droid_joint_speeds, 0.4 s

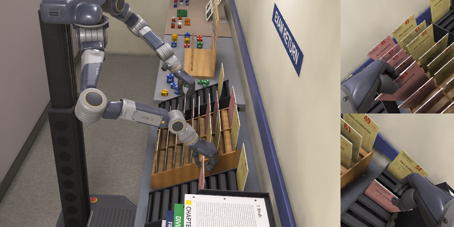R joints 76 63 -106 79 60 -34 8, 517 -379 1013, 0 0 -100, 99 10 0, 14, tips 15 33 124, 21 61 126, 4 61 125, -13 62 121, -27 64 110. L joints 62 50 -115 106 17 -54 58, 439 108 1027, -1 -10 -99, -98 20 -1, 0, tips 15 -40 124, 21 -54 126, 4 -52 124, -12 -48 122, -27 -50 109. Torso joints 824. Base. Camera 422 -1627 2014, -3 85 -53, 100 5 3

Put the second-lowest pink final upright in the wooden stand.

[0.05, -0.08, -0.10, -0.05, -0.06, 0.12, -0.01, 0.86, 0.000, 0.000, 0.000, 0.000, 0.000, 0.000, 0.000, 0.000, 0.000, 0.000, 0.000, 0.000, 0.000, 0.000, 0.000, 0.03, -0.01, -0.04, -0.13, -0.01, 0.14, -0.04, 1.00, 0.000, 0.000, 0.000, 0.000, 0.000, 0.000, 0.000, 0.000, 0.000, 0.000, 0.000, 0.000, 0.000, 0.000, 0.000, 0.001, 0.000, 0.000, 0.000]
